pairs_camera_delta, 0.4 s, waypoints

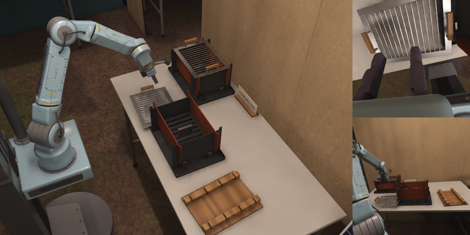R -96 -172 1706, 31 59 74, 32 67 -67, 38. Base. Camera 1300, -2 -70 -72

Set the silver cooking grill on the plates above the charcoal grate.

position x=-6 y=+107 z=+124 rotation rx=-0.7 ry=-0.7 rz=-1.3 grip=+1 | base forward=+0 left=+0 turn_left=+0.0
